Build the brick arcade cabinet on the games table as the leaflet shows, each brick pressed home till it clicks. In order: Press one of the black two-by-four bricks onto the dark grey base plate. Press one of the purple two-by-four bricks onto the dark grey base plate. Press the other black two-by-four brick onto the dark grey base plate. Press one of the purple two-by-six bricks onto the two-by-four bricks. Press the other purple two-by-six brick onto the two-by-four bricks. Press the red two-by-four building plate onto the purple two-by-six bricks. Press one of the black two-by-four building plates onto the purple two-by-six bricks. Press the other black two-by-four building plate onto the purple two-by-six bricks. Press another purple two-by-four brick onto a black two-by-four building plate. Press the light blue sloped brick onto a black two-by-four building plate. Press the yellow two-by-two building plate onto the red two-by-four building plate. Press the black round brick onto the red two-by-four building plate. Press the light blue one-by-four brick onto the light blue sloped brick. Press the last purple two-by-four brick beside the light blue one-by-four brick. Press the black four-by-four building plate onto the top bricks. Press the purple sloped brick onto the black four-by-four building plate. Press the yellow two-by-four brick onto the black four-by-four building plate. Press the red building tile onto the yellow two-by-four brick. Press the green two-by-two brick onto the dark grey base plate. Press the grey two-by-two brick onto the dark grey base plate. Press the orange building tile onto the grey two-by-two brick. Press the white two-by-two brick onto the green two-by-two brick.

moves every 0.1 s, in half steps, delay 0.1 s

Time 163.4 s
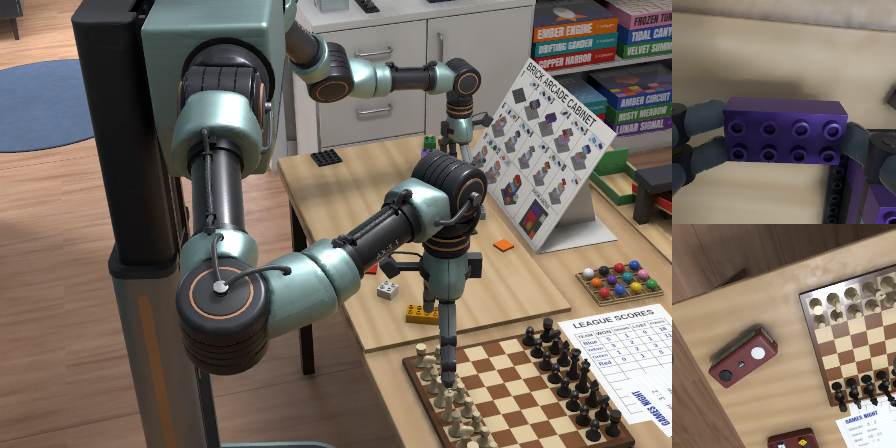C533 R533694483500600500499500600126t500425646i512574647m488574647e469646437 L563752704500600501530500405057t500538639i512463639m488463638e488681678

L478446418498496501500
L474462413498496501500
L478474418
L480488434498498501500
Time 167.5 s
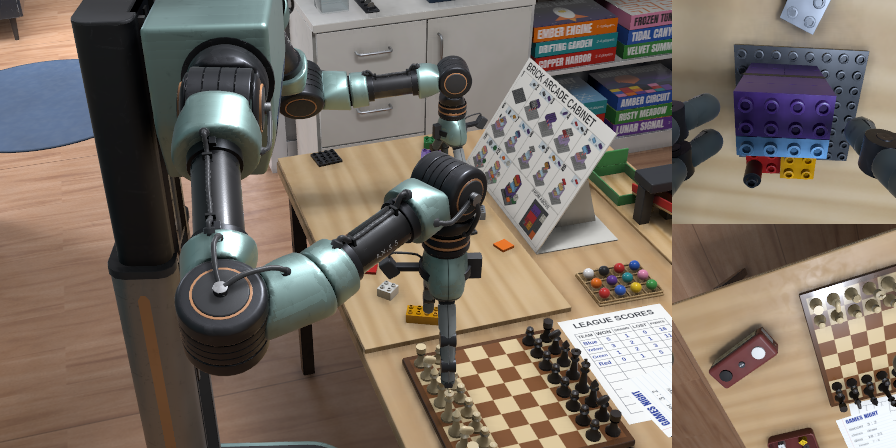C533 R533694483500600500499500600126t500425646i512574647m488574647e469646437 L556744679500600500533499406072t500545646i512456646m488456647e477688674

L498498501
L497496502t500497495i500505494m500504494
L492486506500502500500t500495493i500506493m500505493
L484478515500504500500i500505493m500504493
L469482532500516500500t500496493i500504493m500504493
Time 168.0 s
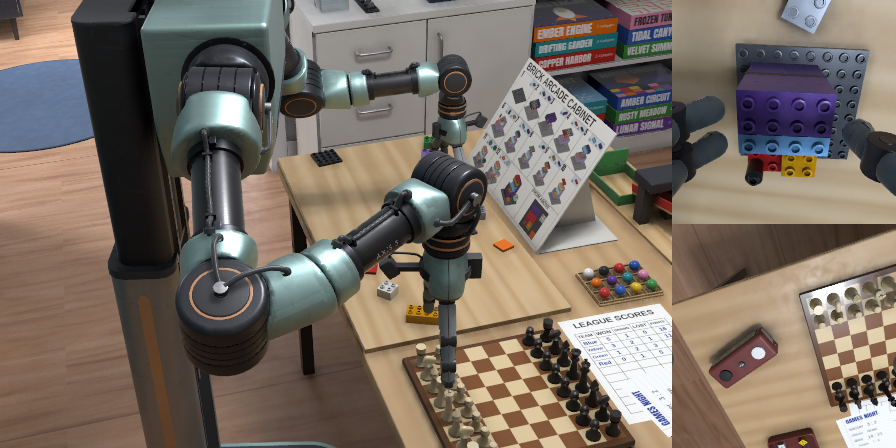C533 R533694483500600500499500600126t500425646i512574647m488574647e469646437 L556742680500600500532500405062t500541640i512461640m488461641e475686677

L455490549500528500500t500497495i500503495m500504494
L439502564498538501500t500497496
L428512576498544501500t500498500i500501500m500501500
L424518578499546498500t500495503i500505499m500504500
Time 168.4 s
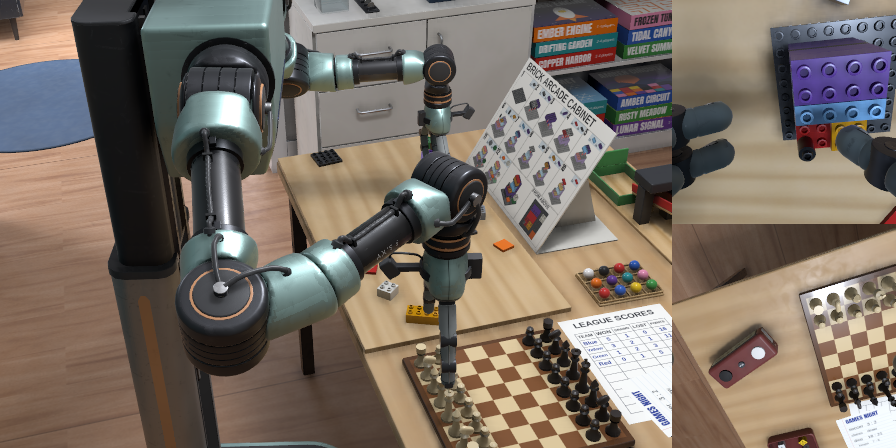C533 R533694483500600500499500600126t500425646i512574647m488574647e469646437 L545742691500600499511500401054t500536634i512465635m488466635e464676690

L424520581499548498500t500500499i500500499m500499500
L424520578500546500500t500499500i500502499m500502499
L423520580500548500500t500502497i500497500m500498499
L424520578500548500500t500501499m500499500
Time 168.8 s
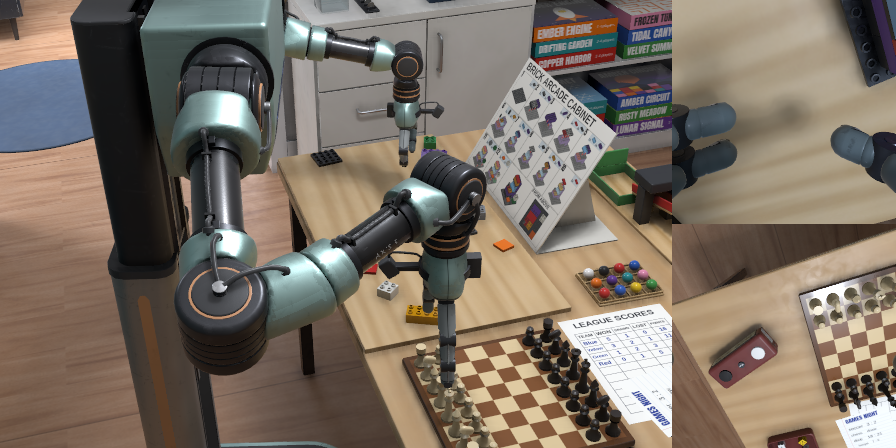C533 R532694483500600500499500600126t500425646i512574647m488574647e469646437 L530746708500600499477499403051t500535635i512467634m488467635e455658703

L426520580500548500500
L426520580500546500500i500499500
L426520580500548500500
L424518578500548500500
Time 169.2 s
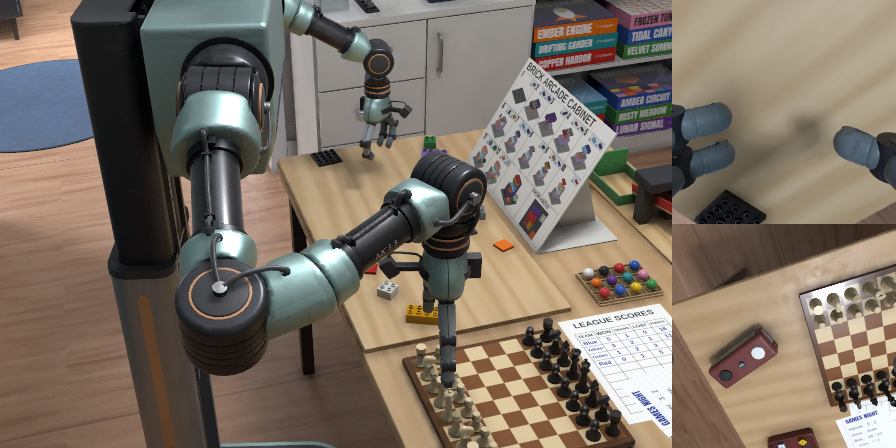C533 R533694483500600500499500600126t500425646i512574647m488574647e469646437 L514751725500600499446499416053t500536634i512465634m488466635e453643709

L423520580500548500500
L423520580500548500500
L425522576500548500500
L432520572502544499500
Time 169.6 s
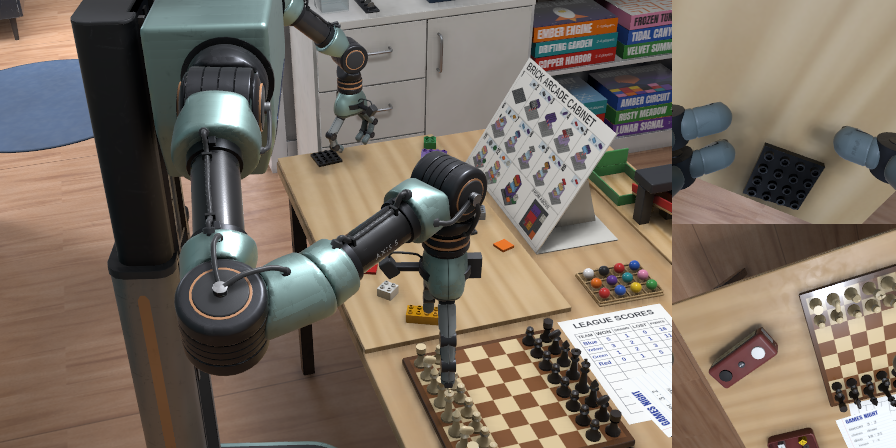C533 R533694483500600500499500600126t500425646i512574647m488574647e469646437 L498755742500600499420499440053t500536634i512465634m488465635e451643708

L441522560502538499500
L455522543501528502500
L471520528501518502500
L486512514501510502500
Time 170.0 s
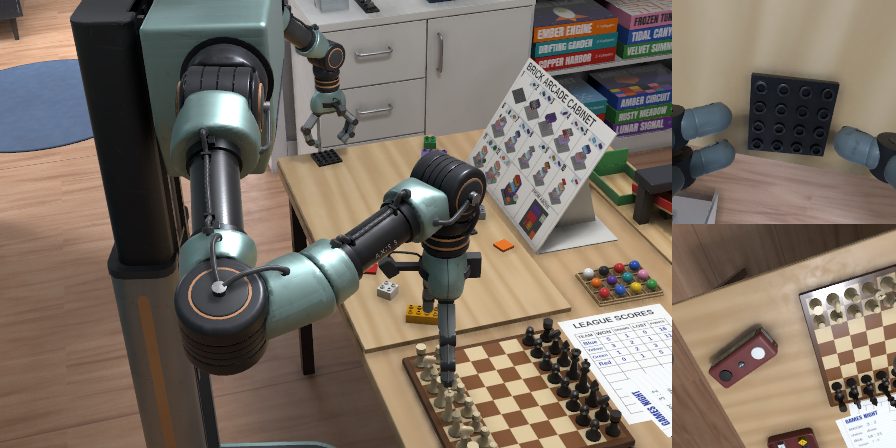C533 R532694483500600500499500600126t500425646i512574647m488574647e469646437 L487760753500600499408499460053t500536634i512465634m488465635e449653705

hold
hold
hold
hold
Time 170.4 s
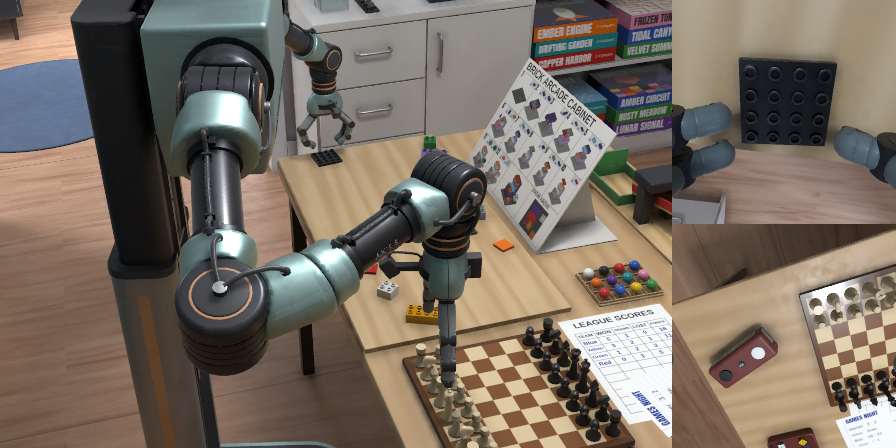C533 R533694483500600500499500600126t500425646i512574647m488574647e469646437 L486762754499600500407499463053t500536634i512465634m488465635e450654704

L499516498500500497500
L498534497
L498536497
L500526500
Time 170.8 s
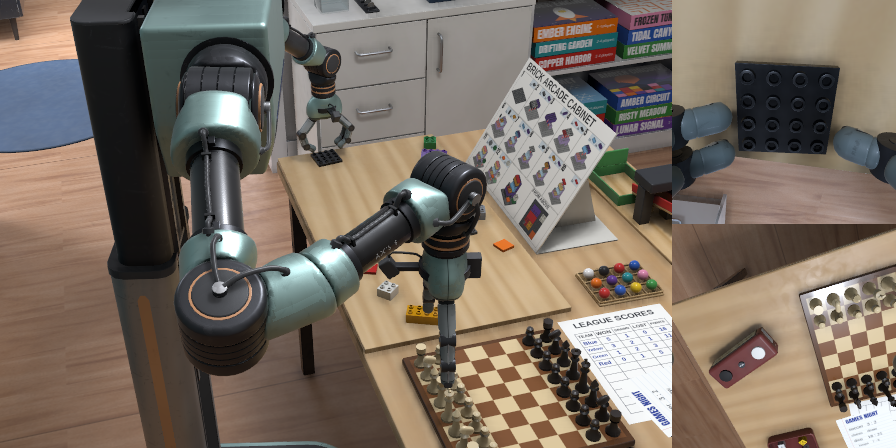C533 R532694483500600500499500600126t500425646i512574647m488574647e469646437 L486766754500600500407500463053t500536634i512465634m488465635e451660701

L499514498
hold
hold
L500496500502500499500
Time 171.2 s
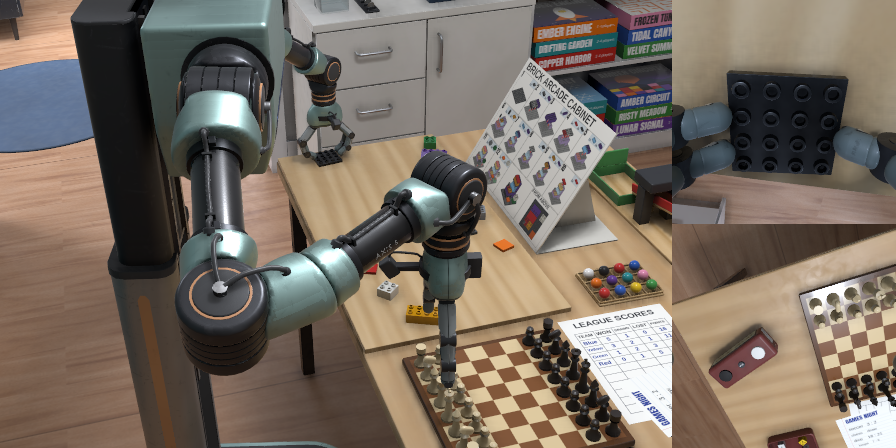C533 R533694483500600500499500600126t500425646i512574647m488574647e469646437 L486769754500600500407500463053t500536634i512465634m488465635e453663700

hold
hold
L499502498t500498497i500505496m500504496
L499506498t500495496
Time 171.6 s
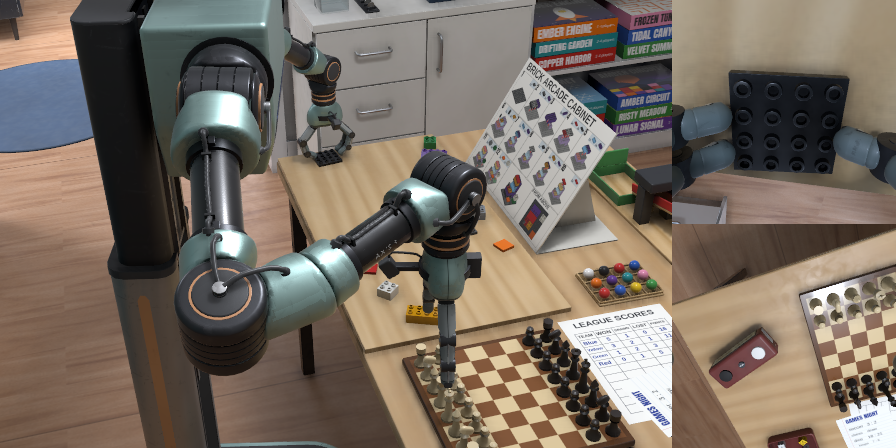C533 R532694483500600500499500600126t500425646i512574647m488574647e469646437 L487769754501600500407501463053t500536634i512465634m488466635e452663700

L499506498498500501500i500505497m500504497
L498504501i500504499m500503499
Lt500500502i500501500m500500501
Lt500498502i500502500m500501500
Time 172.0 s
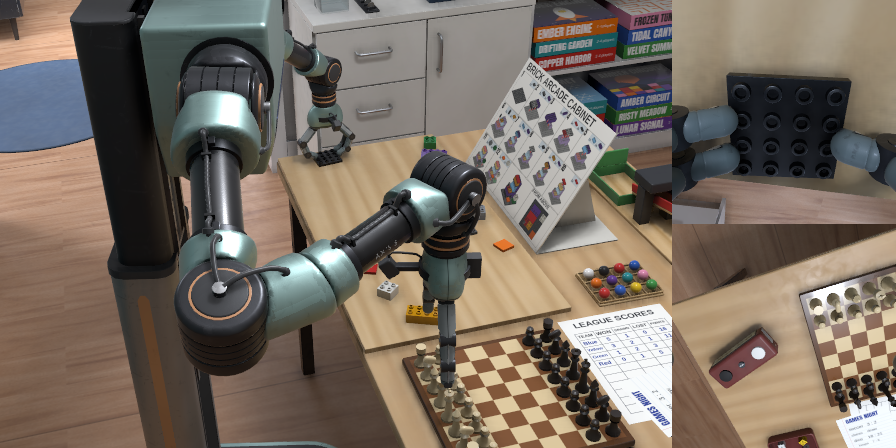C533 R532694483500600500499500600126t500425646i512574647m488574647e469646437 L487770754500600500407500463048t500534631i512469631m488469631e454664699

Lt500497501
L497500500t500496498i500503498m500503498
L497494500
L498486501
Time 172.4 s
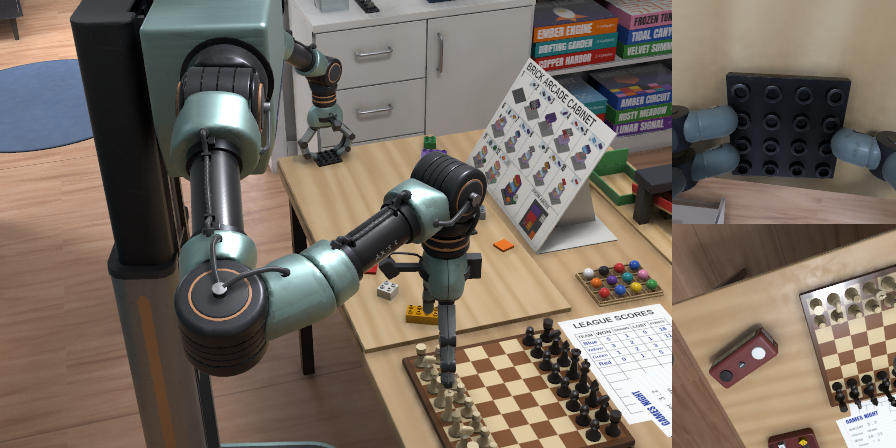C533 R532694483500600500499500600126t500425646i512574647m488574647e469646437 L486770754500600500407500463048t500534632i512469631m488469631e454664699

L500478500i500503499
L500474497m500502500
L502468493
L508466488
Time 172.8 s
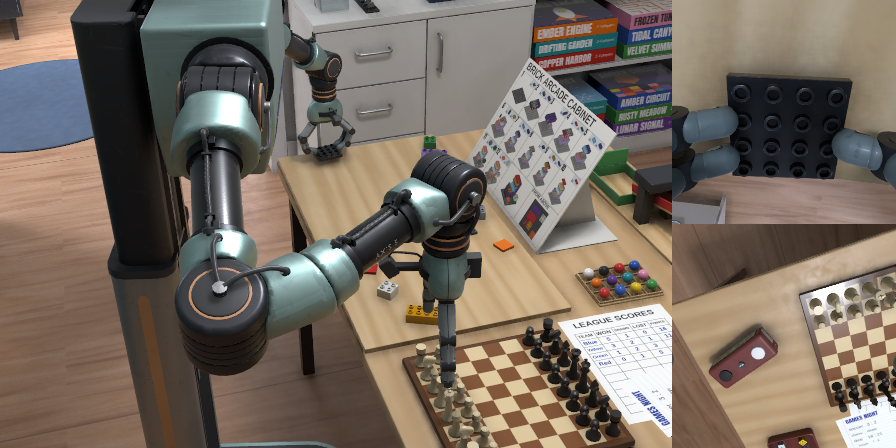C533 R532694483500600500499500600126t500425646i512574647m488574647e469646437 L487765754500600500407500463048t500534631i512469630m488469631e450658702

L523464474
L538464454500500500500
L553464435
L561468423
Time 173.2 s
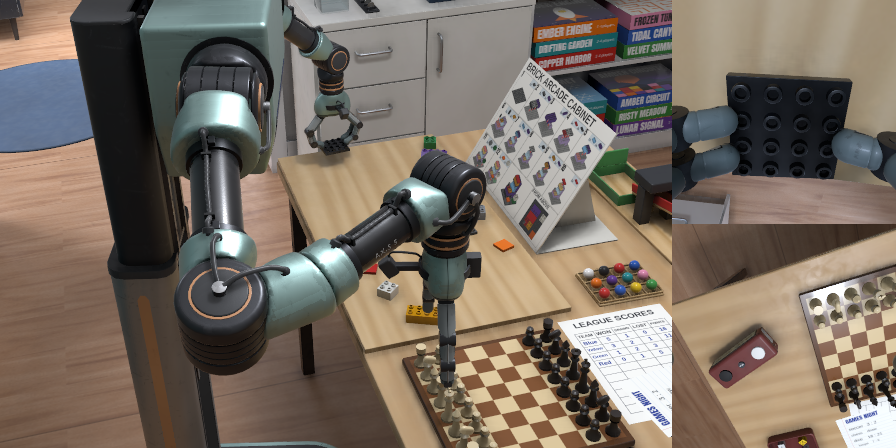C533 R532694483500600500499500600126t500425646i512574647m488574647e469646437 L494758745500600500407500463048t500534631i512469630m488469631e450645708

L567472418500502500500
L569474417
L570474418
L570474418
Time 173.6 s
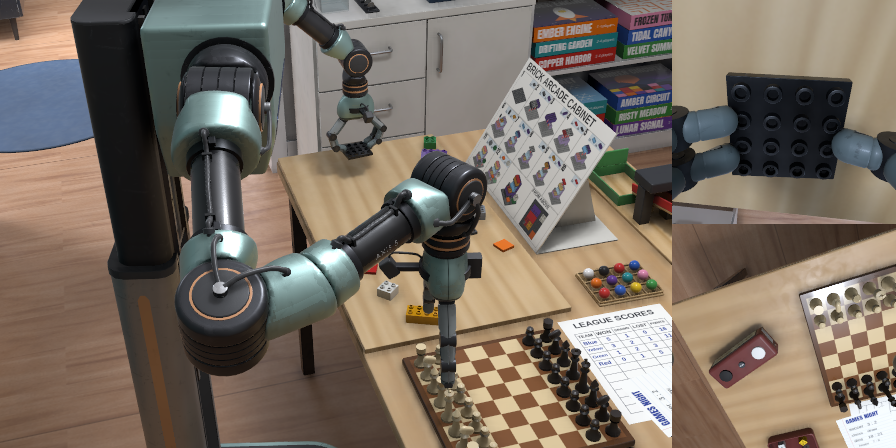C533 R533694483500600500499500600126t500425646i512574647m488574647e469646437 L509752728500600501407500464048t500534631i512469630m488469631e453640709

L570476418499502498500
L569476419
L570476418
L569476417
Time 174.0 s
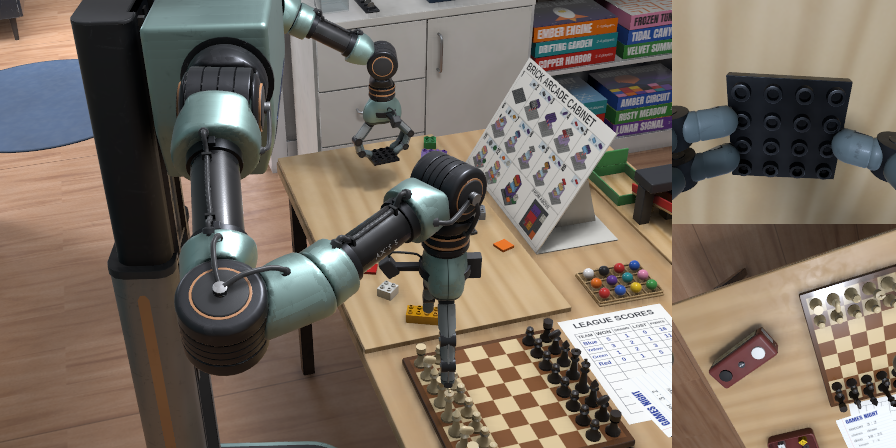C533 R532694483500600500499500600126t500425646i512574647m488574647e469646437 L524748711500600500406500465048t500534631i512469630m488469631e453654705

L569476417500502500500
L570476418
L571476415
L569478417
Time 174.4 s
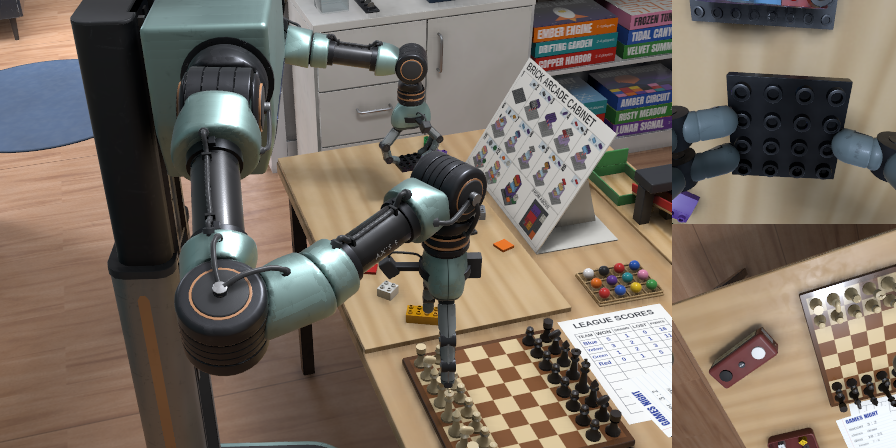C533 R533694483500600500499500600126t500425646i512574647m488574647e469646437 L540743694500600500406500466048t500534631i512469630m488469631e461673693

L562484424
L556494435500502500500
L539508453
L523516471
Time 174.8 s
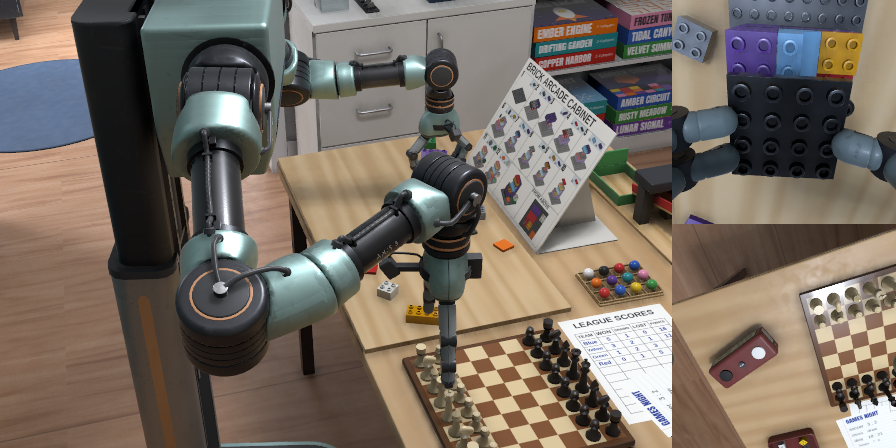C533 R533694483500600500499500600126t500425646i512574647m488574647e469646437 L552742680500600500406500466048t500534631i512469630m488469631e472686678

L507512487
L500504497
hold
hold
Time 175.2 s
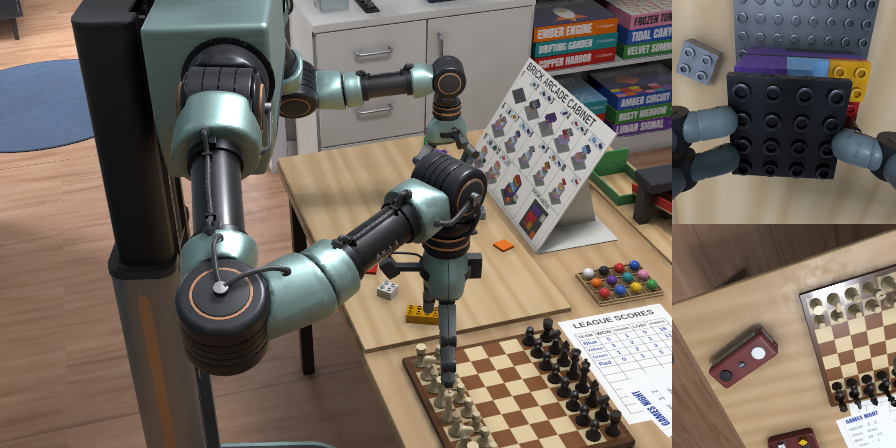C533 R532694483500600500499500600126t500425646i512574647m488574647e469646437 L553743678500600500406500466048t500534631i512469630m488469631e474688675

L498504501
L498510501500498497500
L498512501
L498510501
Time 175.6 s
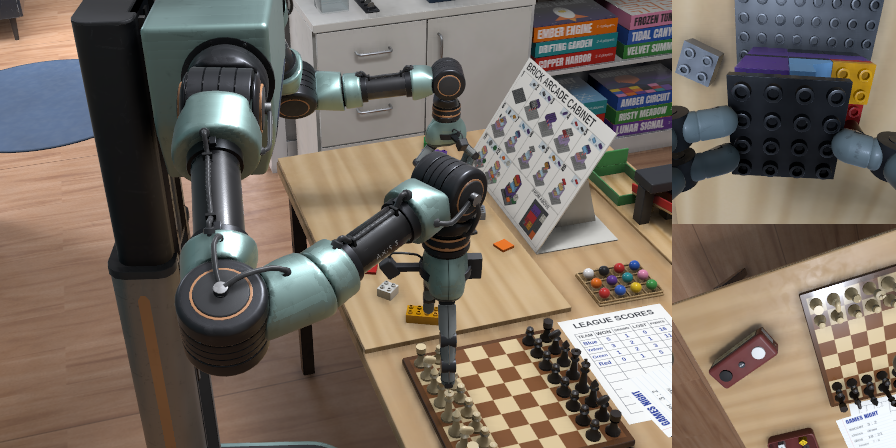C533 R533694483500600500499500600126t500425646i512574647m488574647e469646437 L553745678501600500406501466048t500534631i512469630m488469631e473688675

L498508501
L498508501
L498512501498500504500
L498520501498500507500
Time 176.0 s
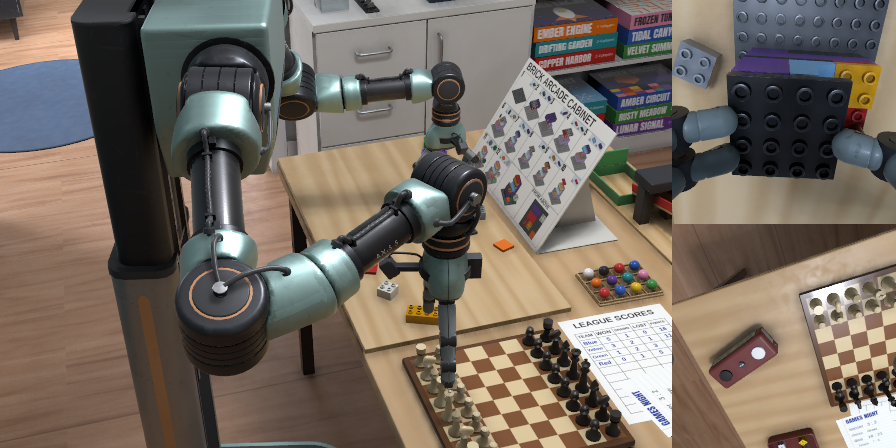C533 R532694483500600500499500600126t500425646i512574647m488574647e469646437 L553747678500600500406500466048t500534631i512469630m488469631e474688674

L498532501496500508500
L497542500496500511500
L497542500494500512500
L494536499496500511500
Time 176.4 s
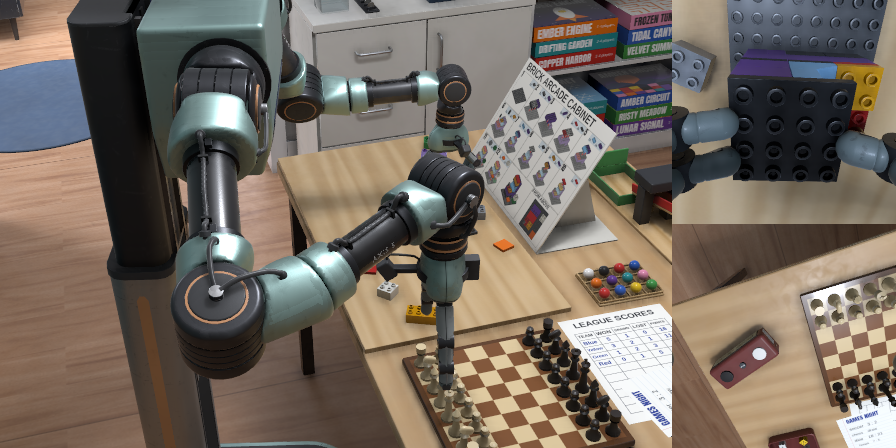C533 R532694482500600500499500600126t500425646i512574647m488574647e469646437 L554749679495600498406495466049t500537629i512470628m488470628e479689671

L494536499496500508500
hold
L492536499499500498500
L492532499501500492500
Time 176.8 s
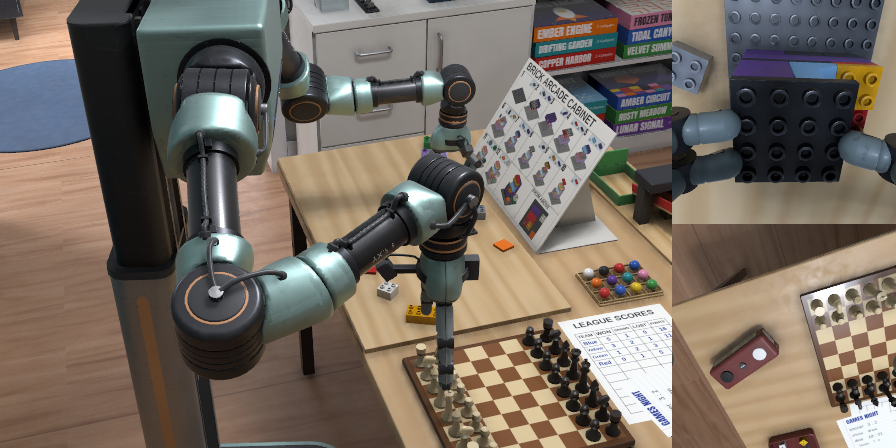C533 R532694483500600500499500600126t500425646i512574647m488574647e469647437 L554749679494600498406494466049t500537629i512471627m488471627e479689671

L492514499502500490500
L492496499502500493500
L494494499501500494500
L497498500500500497500i500504500m500504499
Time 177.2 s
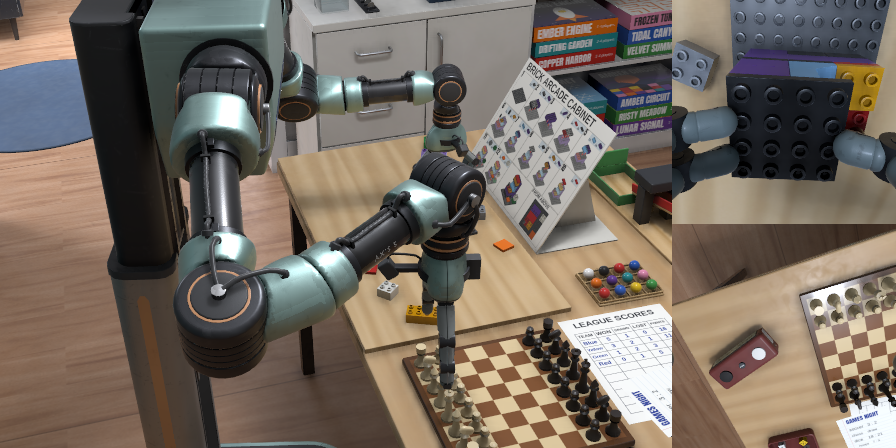C533 R533694483500600500499500600126t500425646i512574647m488574647e469646437 L553748678500600500406500466049t500535630i512469630m488469631e473689674

hold
hold
Lt500496500m500503499
Lt500500504i500501503m500500503
Lt500515514i500484514m500484514
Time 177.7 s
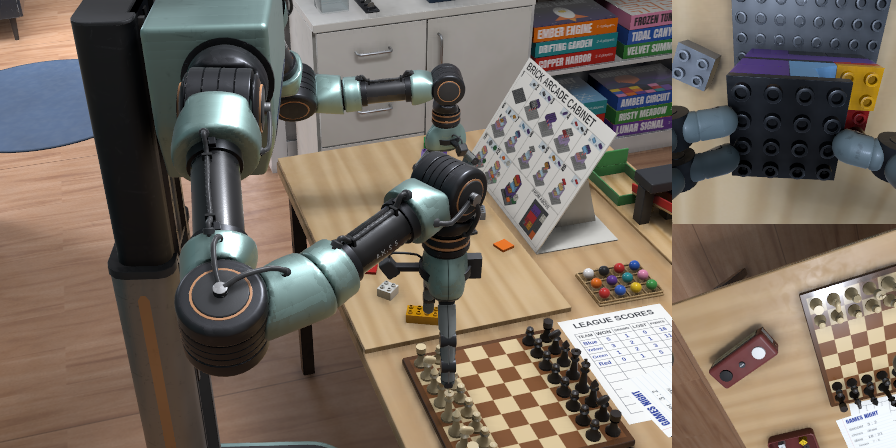C533 R533694483500600500499500600126t500425646i512574647m488574647e469646437 L553748678501600500406501466048t500534631i512469631m488469631e473689674

Lt500527516i500467517m500467517
Lt500537513i500461511m500461511
Lt500535507m500474503
hold
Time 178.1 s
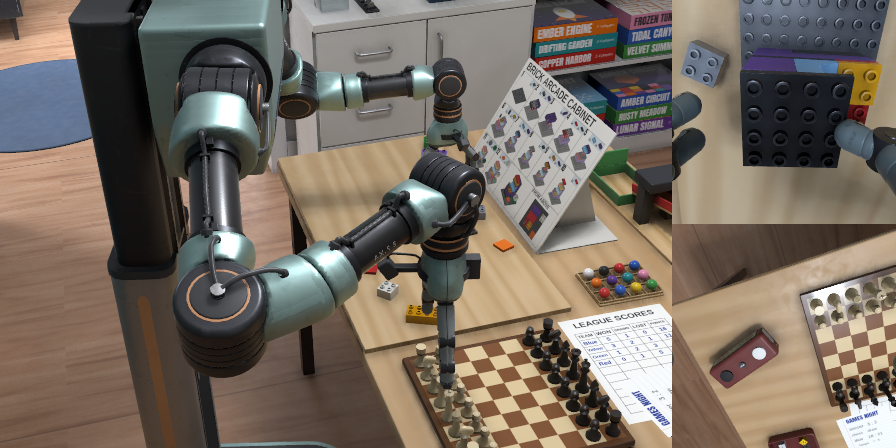C533 R532694483500600500499500600126t500425646i512574647m488574647e469646437 L553747678500600500406500466110t500560648i512433647m488433648e474689673

Lt500510498i500496500
Li500499500m500499500
L497494500t500498499i500505500m500504500
L497482500t500489500i500512500m500512500
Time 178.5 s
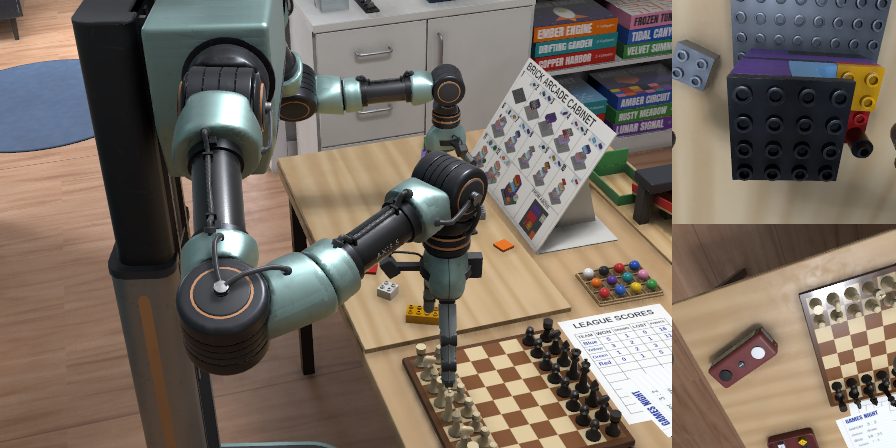C533 R532694483500600500499500600126t500425646i512574647m488574647e469646437 L553748678501600500406501466126t500575646i512426647m488426647e473689674

L495470504t500489500i500511500
L487460518t500490499i500511499m500510499
L472460532500498500500t500493499i500511499m500510499
L453474556500496500500t500494500i500511500m500511500
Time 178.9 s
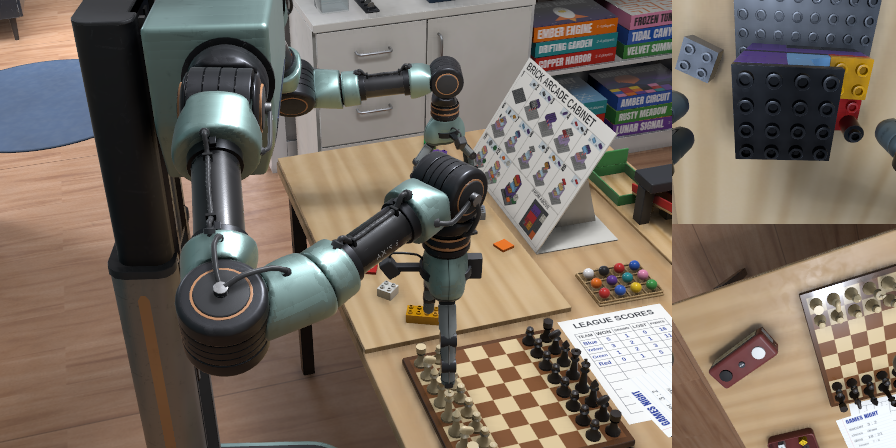C533 R533694483500600500499500600126t500425646i512574647m488574647e469646437 L551742681501600500406501466103t500561646i512441647m488440647e470684680

L438498573498496501500t500495500i500512500m500512500
L434514581498494501500t500494500i500506500m500505500
L434522584500494500500t500493500i500505500m500505500
L434526581499494498500t500492500i500503500m500504500
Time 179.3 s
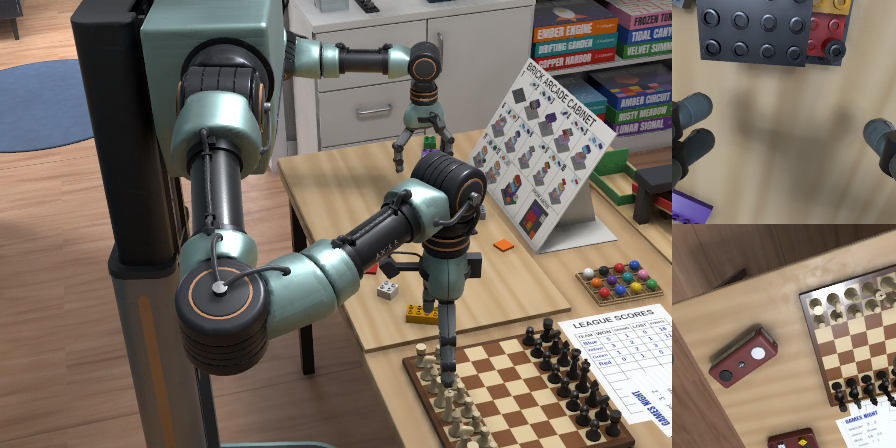C533 R532694483500600500499500600126t500425646i512574647m488574647e469646437 L539742696500600500407500462085t500554646i512452646m488451647e459669696

L434528578499494498500t500501500m500502500
L439526572500496500500t500493500i500510500m500509500
L446526564500496500500t500497500i500501500m500502500
L461524547t500495500
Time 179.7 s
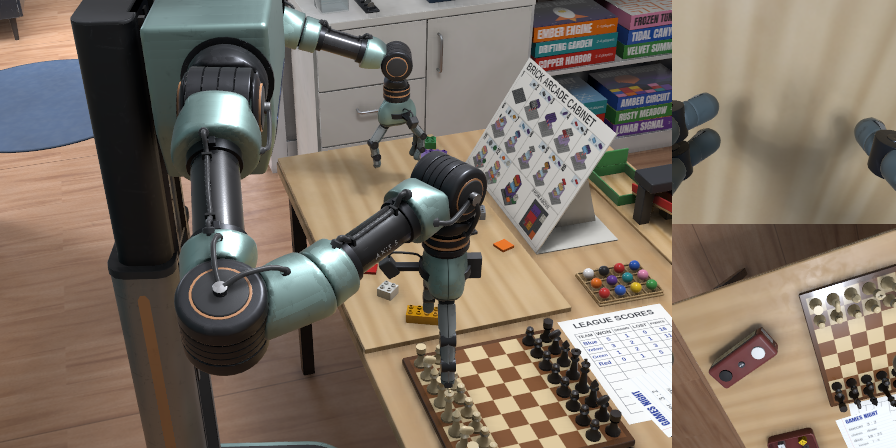C533 R532694483500600500499500600126t500425646i512574647m488574647e469646437 L526748711501600500409501459073t500548646i512458647m488457647e454655704

L474522531500498500500
L486512514m500498500
hold
hold
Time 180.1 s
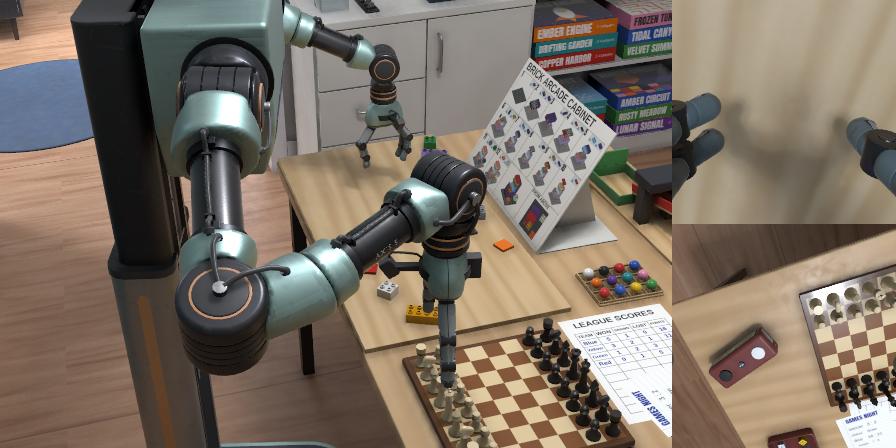C533 R533694483500600500499500600126t500425646i512574647m488574647e469646437 L521752717501600500409501458072t500546646i512456646m488456647e453654704

hold
B498501497
B493506489
B485512477
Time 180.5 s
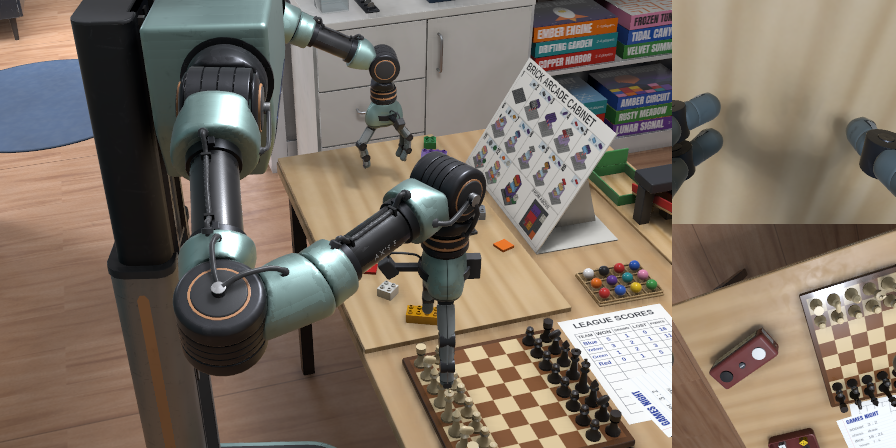C533 R531694483500600500500500600126t500425646i512574647m488574647e466646437 L523752717500600500409500459073t500546646i512456646m488456647e453654705

B476520463
B469526452
B463531443
B458535435
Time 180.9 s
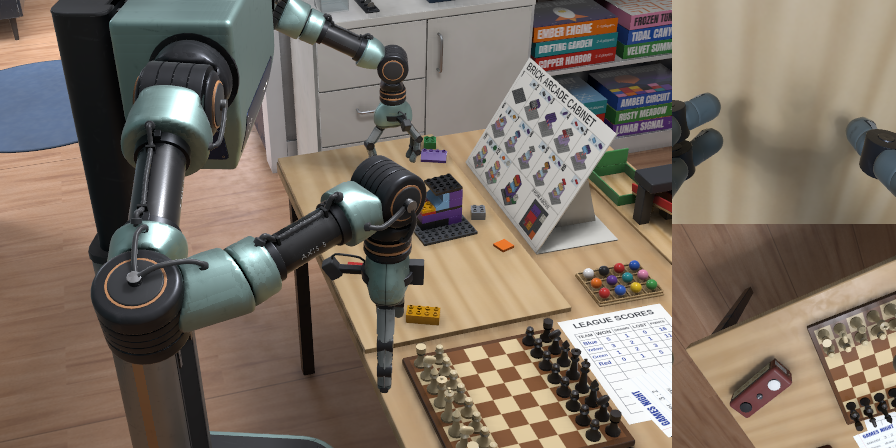C533 R505694483500600500514500599126t500425646i512574647m488574647e436645446 L529751715501600500404501471073t500546646i512456646m488456647e459654713

B455539428
B452543421
B452544421
B451543421
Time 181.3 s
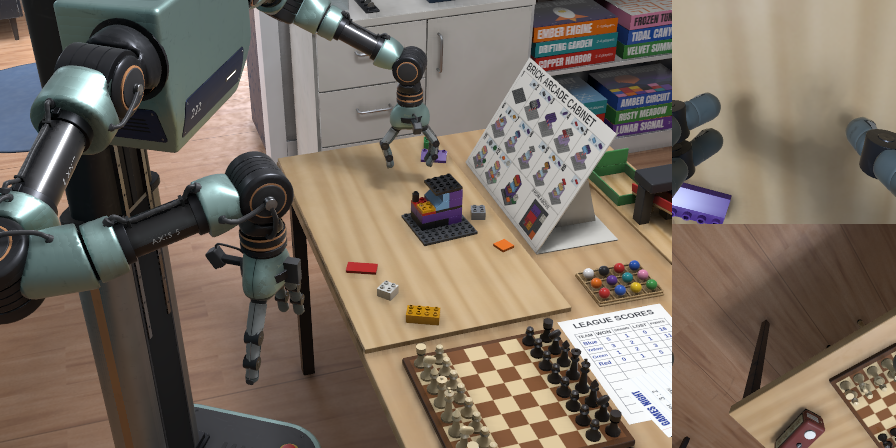C533 R465694489500600500535500594126t500425646i512574647m488574647e390646468 L539751711501600500400501493073t500546646i512456646m488456647e470655724

B451543422
B456539428
B459537433
B464530443
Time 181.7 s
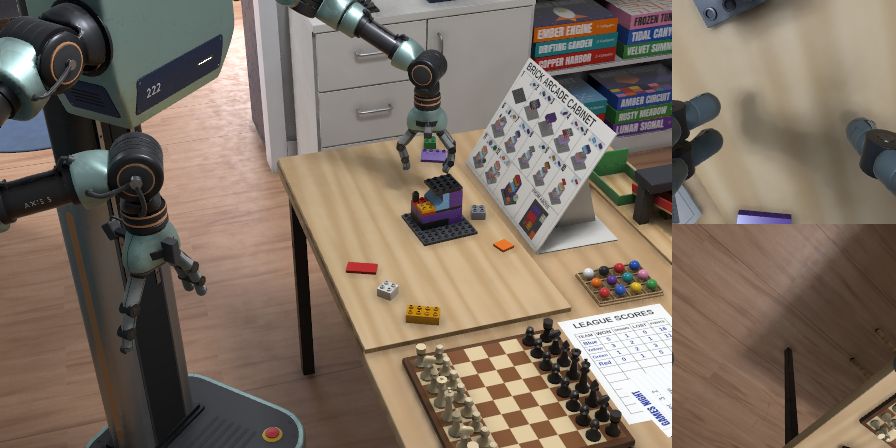C533 R428693505500600500554500584126t500425646i512574647m488574647e350646500 L548751706501600499401501515073t500545646i512456646m488456647e483655733

B470525453
B477519462
B485513475
B492506488
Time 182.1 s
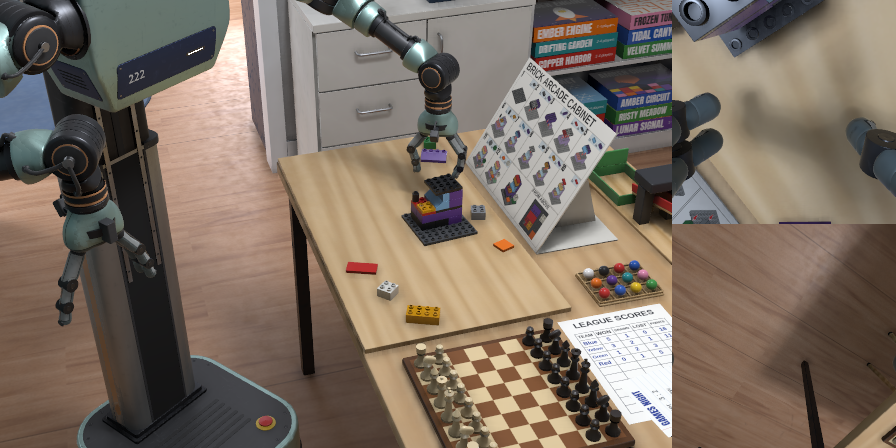C533 R410693516500600500564500577126t500425646i512574647m488574647e332646520 L552752702501600499403501526073t500545646i512456646m488456647e491655736

hold
hold
hold
hold
